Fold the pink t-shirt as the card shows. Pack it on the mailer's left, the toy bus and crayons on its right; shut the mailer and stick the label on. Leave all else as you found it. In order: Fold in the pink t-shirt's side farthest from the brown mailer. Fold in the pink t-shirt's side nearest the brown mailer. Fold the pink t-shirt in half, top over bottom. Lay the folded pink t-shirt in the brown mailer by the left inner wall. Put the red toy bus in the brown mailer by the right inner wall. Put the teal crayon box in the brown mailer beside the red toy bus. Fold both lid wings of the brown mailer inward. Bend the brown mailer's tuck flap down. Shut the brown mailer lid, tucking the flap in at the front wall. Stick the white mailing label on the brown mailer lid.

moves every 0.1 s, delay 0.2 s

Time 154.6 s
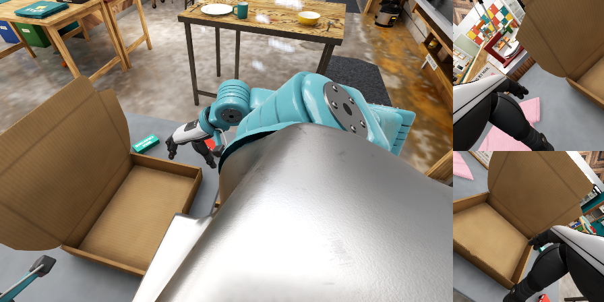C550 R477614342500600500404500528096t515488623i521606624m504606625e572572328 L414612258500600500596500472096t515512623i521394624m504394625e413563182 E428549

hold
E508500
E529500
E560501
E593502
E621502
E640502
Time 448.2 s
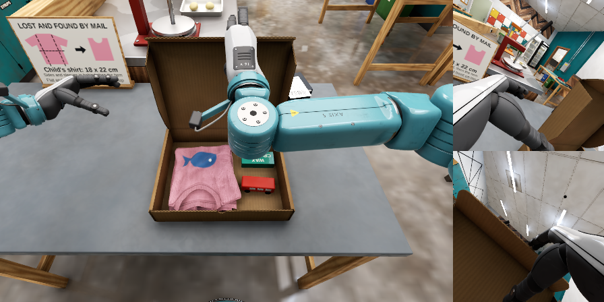C553 R504557359498551586499414551096t515488623i521605624m504606625e579552303 L430584356596526513513500401096t515512623i521394624m504394625e374545261 E500552

R500497507486500500500
R500497506486500500500
R500498506486500500500
R500498506486500500500e497488502
R500499506487500500500
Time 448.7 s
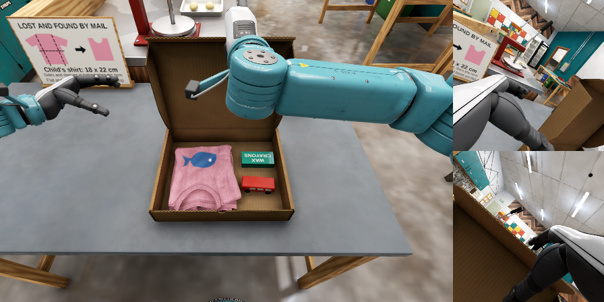C553 R504556362498572570498430572096t515488623i521606624m504606625e578548304 L430584356596526513513500401096t515512623i521394624m504394625e374545261 E500552

R500501505487500500500
R500502505486500500500
R500503505486500500500
R500504505486500500500
R499504504486500500500
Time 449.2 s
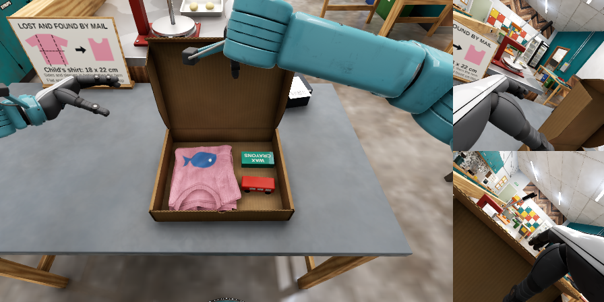C553 R504557364499587549498451587096t515488623i521606624m504606625e576544305 L430584356596526513513500401096t515512623i521394624m504394625e374545261 E500552

R500505503486500500500
R500507500487500500500
R500508497487500500500
R500509494488500499500e496496501
R500508493490500500500
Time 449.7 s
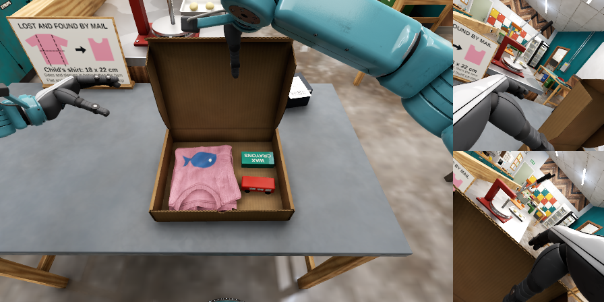C553 R504560365499597526498474597096t515488623i521606624m504606625e572542306 L430584356596526513513500401096t515512623i521394624m504394625e374545261 E500552

R500507493492500500500
R500506495494500500500
R500504497
hold
hold
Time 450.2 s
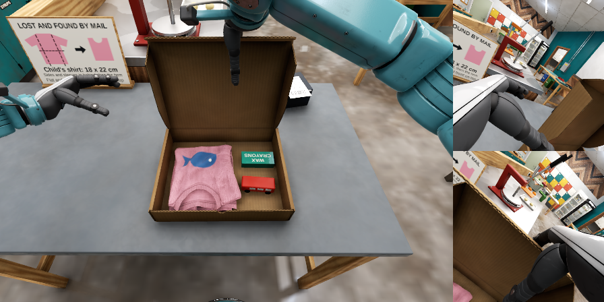C553 R504564361500600508497492600096t515488623i521606624m504606625e570541306 L430584356596526513513500401096t515512623i521394624m504394625e374545261 E500552

hold
R501502491
R501504482
R501505479501500500500
R500504480
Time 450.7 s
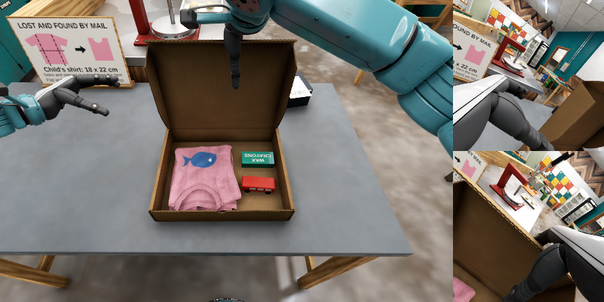C553 R504565358500600508497492600096t515488623i521606624m504606625e571541306 L430584356596526513513500401096t515512623i521394624m504394625e374545261 E500552

R500505480501500500500
R500506479
R500507478501500499500
R500508477501500499500
R500510476501500500500e505505498
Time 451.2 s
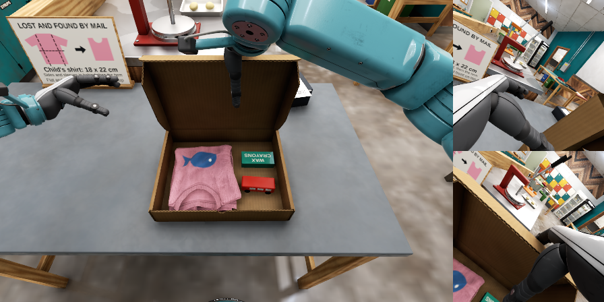C553 R505567347499599510497490599096t515488623i521606624m504606625e574545305 L430584356596526513513500401096t515512623i521394624m504394625e374545261 E500552

R500512476501500500500i500499501e506505498
R500513476501500500500e505501499
R500514477501500500500i500498501e505497499
R500514478501500500500e505494500
R500515479501500500500e504493500
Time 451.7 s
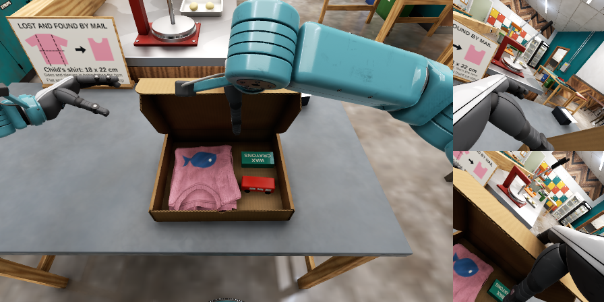C553 R505573335500599513497487599096t515488623i521605624m504606625e577547304 L430584356596526513513500401096t515512623i521394624m504394625e374545261 E500552

R500516480501500500500e502493500
R500516482501500500500e500494500
R500516484501500500500e499499501
R500516486e498499501
R500515488501500500500e498496501
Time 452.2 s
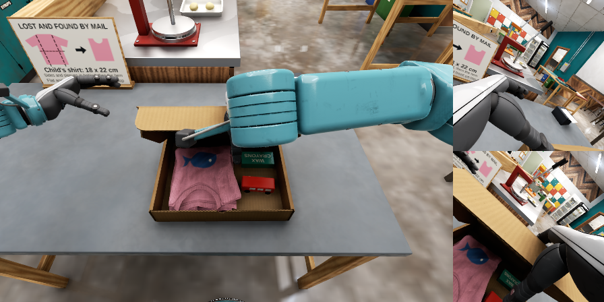C553 R505582325499599516498484599096t515488623i521606624m504607625e578544304 L430584356596526513513500401096t515512623i521394624m504394625e374545261 E500552

R500513489e499498501
R500512491
R500510494500500499500
R500506496m500498500
R500503499499500500500
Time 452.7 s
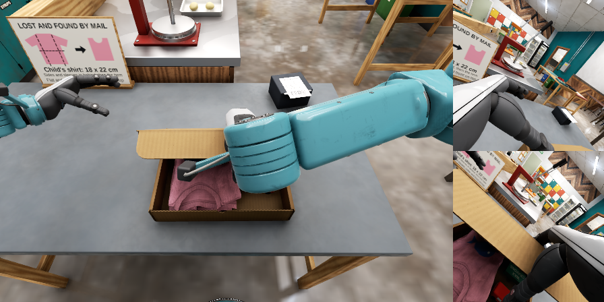C553 R505588319499598519498481598096t515488623i521607624m504608625e577543305 L430584356596526513513500401096t515512623i521394624m504394625e374545261 E500552

Ri500497501
hold
Rm501497501
L501500502502501501500
Ri501496501m501496501 L503500503503503503500
Rm500496501 L505500504504504505500
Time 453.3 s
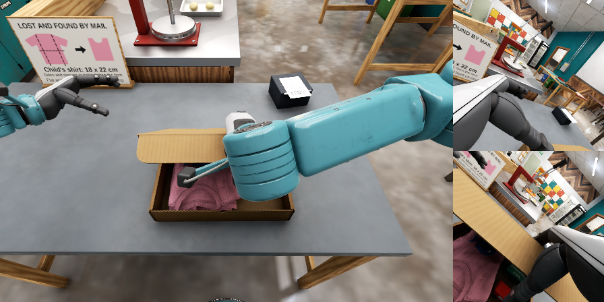C553 R505589318500598519497481598096t515487623i521607624m504608625e577544305 L430584356596526513513500401096t515512623i521394624m504394625e374545261 E500552

Rt500502500 L506500504505505506500
R500501500 L507499505506506507500
Ri500496501m500496501 L508499506506506508500
R500501499i500496501 L510499506507507509500
R500501499499499502500t499502500i500495501m500497501 L512499506508508509500
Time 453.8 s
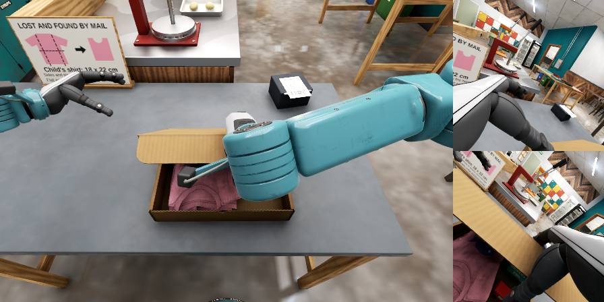C553 R505589318500598519498481598096t516488623i522606624m504607625e577544305 L432584357594534508505508400096t515512623i521394624m504394625e376545265 E500552

R500502498500499503500i499494502 L513500507508509510500
R501503497500500503500t499502500i499492502 L513500507509508510500
R501504496499499503500t499503501i499491502 L513500507509508510500
R501505495499499503500t500504501i499490502 L513500506508509510500
R501506495499499503500t500505502i500490503 L514500506508509510500
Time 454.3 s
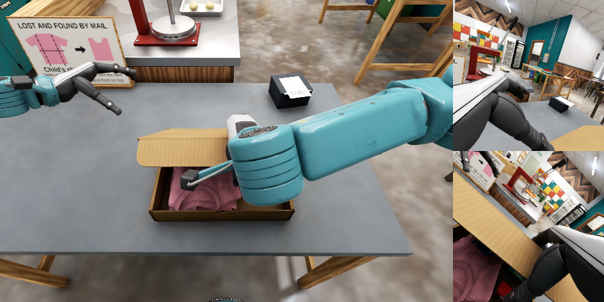C553 R505589317496598519498480598096t515490622i521604624m504606626e578546304 L438584361587549501488522403096t515512623i521394624m504394625e380544272 E500552

R501506495499499504500i500488503 L515500507509508510500
R501506495499499504500t500504501i500487503m500498500 L516501506509508510500
R501507495499499504500t499503500i499486503 L516501506508508511500
R501508495498499505500 L516500506508509511500
R501508494498498505500 L515500506509509510500
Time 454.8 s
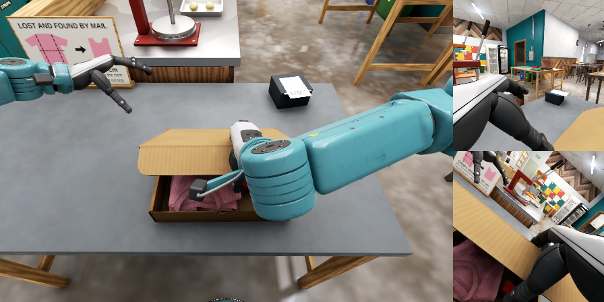C553 R506591315490597520498479598096t516490623i521604625m504607625e581548303 L445585364576565497468532411096t515512623i521394624m504394625e386542279 E500552

R501508494499498505500t499503501m501497501 L516501505509508510500
R501508495499499505500 L517502505508508510500
R501508495499499505500 L518502505508509510500
R502509495499498505500i500489502 L518502506509509510500
R502509496499498505500t499504501i500489502 L518504506509508510500
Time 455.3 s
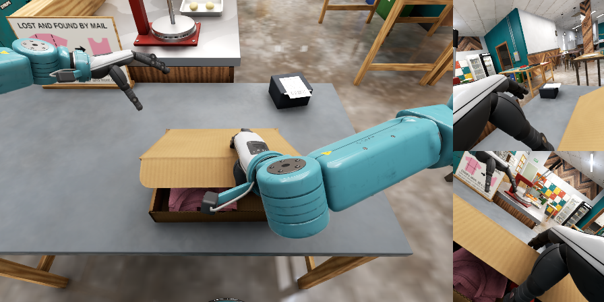C553 R506595312481596520498479598096t515489622i521601625m504606626e585553301 L453586367561579497448537423096t515512623i521394624m504394625e392539286 E500552

R501508496499499505500m500498500 L519505506508508510500
R501509496499499505500e509504494 L519506506508508510500
R501509496499498505500t500503500m500499500 L520507506509508510500
R501508495499498505500 L520508506509508510500
R501509495498499504500m500499500 L521509506509509510500
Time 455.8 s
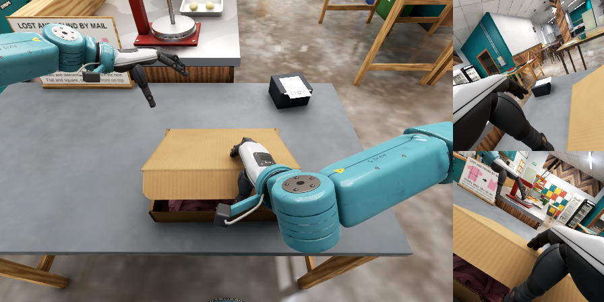C553 R506599310472594520498478598096t515490623i521599626m504605625e590557298 L462589371545589501430536438096t515512623i521394624m504394625e401538292 E500552

R501508496498499504500t500503501m500499500 L521509506509509510500
R501508497499498505500 L522510505508508510500
R501508497499498504500 L522511504508508510500
R501508497499499504500 L523513504509509511500
R501507498499499504500 L523514503509509511500
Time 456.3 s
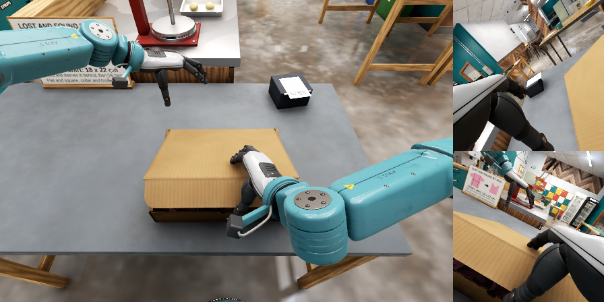C553 R506603308463591520497478597096t515489622i521599626m504607625e595560295 L473594374529595510416530456096t515512623i521394624m504394625e412537298 E500552

R501507498499499503500t500504501 L523514503509508510500
R501507498498499503500m499497501 L523515502508508510500
R501506499498499503500 L523517501508508510500
R501505500499499502500m499496501 L525518499508508509500
R500505500499499502500i499493501 L526520498508507509500
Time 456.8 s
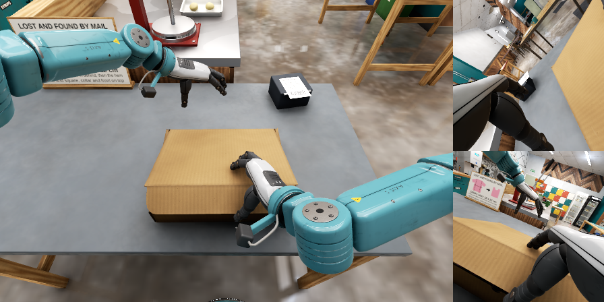C553 R507606307457588519497477597096t515489623i521598626m504608625e598564292 L484601377512597521405518474096t515512623i521394624m504394625e424538302 E500552

L528524499507506508500
Rm500495501 L530529499505506506500
L527531498504505505500
Rm500495502 L522529498504504505500
L513524498504503504500
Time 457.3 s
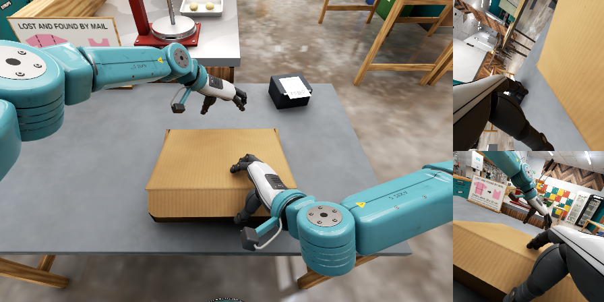C553 R507607306454587519497477597096t515488623i521596626m504608625e600565290 L498613377501595532401505488096t515512623i521394624m504394625e439544304 E500552

Rm500495502 L506521496503502502500
Rt499504500m500494501 L501516493
L500512490
L500506493
Ri499500500m500499500 L500502497
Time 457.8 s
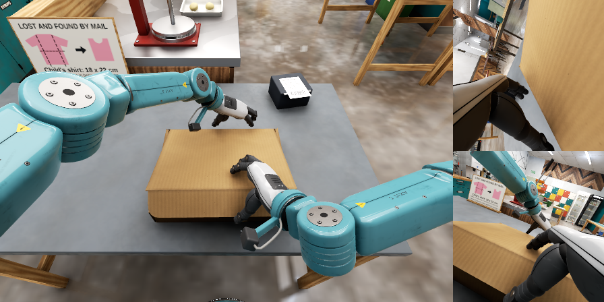C553 R507607306454587519497477597093t515491623i521593627m504605626e600565290 L505626375497593537400500493096t515512623i521394624m504394625e447551303 E500552

Rt500499501i500501500
Rt500496501m501500500
Rt501496500i500503500m500501500
Ri501511498
Rt500502501m500501499
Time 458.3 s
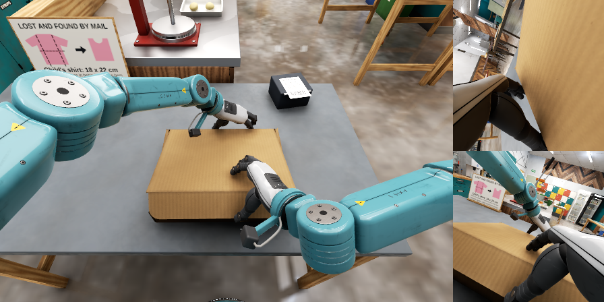C553 R507607307454587518497478598092t515490623i520592627m504603626e600564290 L505627373497593537400500493096t515512623i521394624m504394625e445551303 E500552

Rt500508501i501498499m500495499
R500501501501500500500t500513501i500489499m500490499
R500501502502500500500t500502501i500489500m500488500
R500501503503500500500t500497499i500492499m500487500
R500501503503500500500m500489500
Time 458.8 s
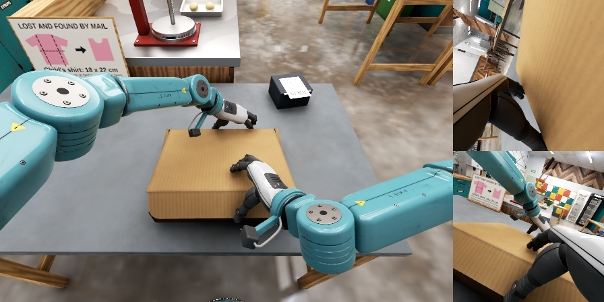C553 R507607307454587519497477597089t515494625i521594626m504601625e600564290 L504627373497593537400500493096t515512623i521394624m504394625e445551303 E500552

R500501503503500500500t500507501i500497500m499500500e498500502
R500501503503500500500
R500501504503500500500m500504500
R500502504503500500500t500508501i500497500m500499500
R500502503503501500500
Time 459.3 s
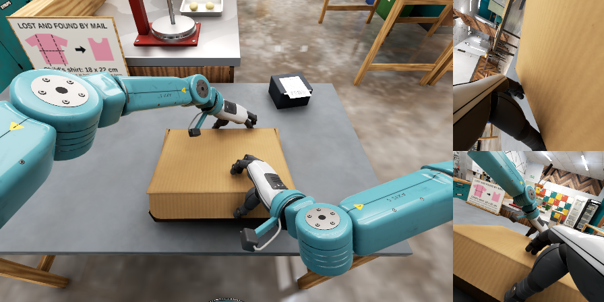C553 R507607308454586523497472596079t516495625i521586625m504592625e600565290 L504627373497593537400500493096t515512623i521394624m504394625e445551303 E500552

R500501503503501500500
R500501504503500500500i500498500m500497500 Lt500501500
R500501505503500500500t499505500
R500501505503500500500t499506500
R499501504503500500500t499507500i500499500
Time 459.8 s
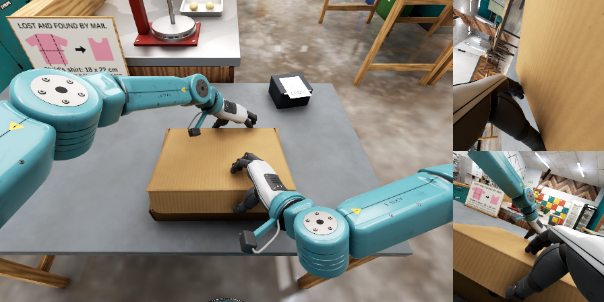C553 R507608310454584528497467594074t516499625i521583625m504592625e600566290 L504627373497593537400500493096t515512623i521394624m504394625e445551303 E500552

R500501503i500498500m500498500
R500501503502500500500 Li501501500
hold
Li501500500
hold
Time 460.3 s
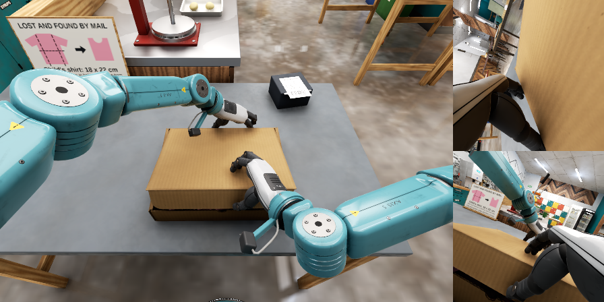C553 R506608311454583531497463593070t516500625i521581625m504590625e600567289 L504627373497593537400500493096t515512623i521395624m504394625e445551303 E500552

hold
Li501499499
Li501500500
Li501501500
Li500502501
Li500503501
Lt501501500i500504501
Li501504501
Li501504501
Li501504501
R500501502 Lt501499500i500504501
R500501503t500506500 Li500504501
R500502504 Lt501499500i500504501
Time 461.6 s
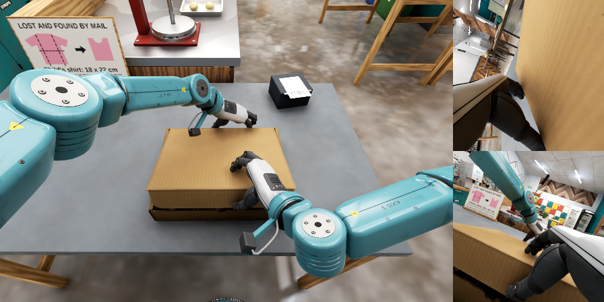C553 R506608311454583532497463593070t516500625i521581625m504589625e600567289 L505627373498593537400500493096t515513623i521400625m504394625e445551303 E500552

R500503505t500506501 Lt501500500
R500504505501501500500
R500504505502501500500t500507501
R500504504502500500500
R500504503502500500500 Lt502499499i501501500
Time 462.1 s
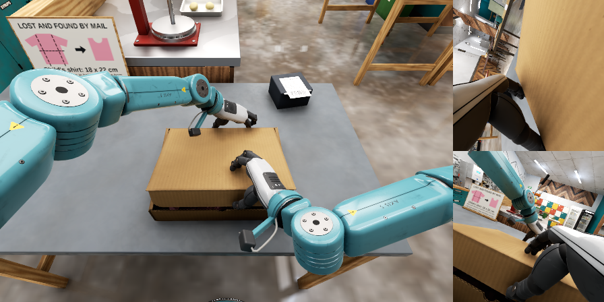C553 R506609313454583532497462593070t516499625i521581625m505589625e600567289 L505627373498593537400500493096t515512623i520404626m504394625e445551303 E500552

R501505502502500500500
R500505501502500500500
R500504501502501500500e498501500 Lt503499500i501502501
R500503501e498500501 Lt502498501
R500502502501500500500 Lt501497501
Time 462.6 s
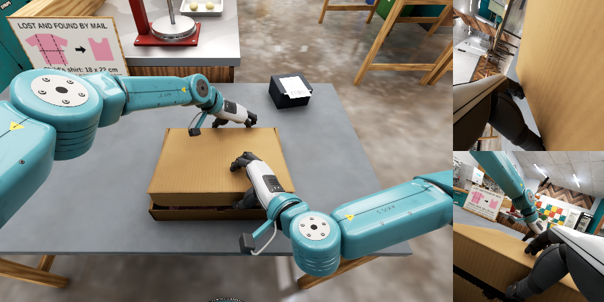C553 R506611313454582535497459591070t517500625i521581625m505589625e600569288 L505627373497593537400500493096t516510622i520405626m504394625e445551303 E500552

Li501500500
Li501499500
Lt500499500i501498499
hold
Li501498499
Li501498500
Li501500500
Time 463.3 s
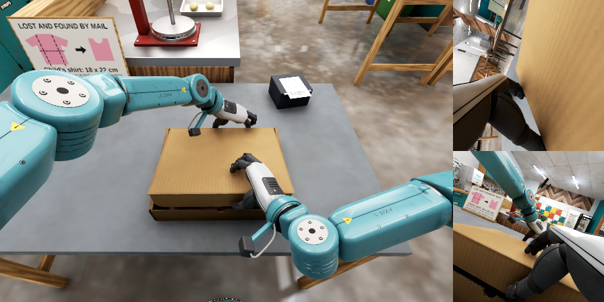C553 R506612313454581536497458591070t516500625i521581625m505589625e599569289 L504627373497593537400500493092t516507623i521405626m504394625e445551303 E500552

Li501500500
Li501499500
Li501499500
hold
Li501500500
Li501499500
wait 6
Li501499500
Lt501501500
hold
Lt502500500
Rt499507500 Li501499499
hold
hold
R501502501501501500500 Li501499500
R501504501502501500500 Li500501501
R500505501t499506501 Lt501501500
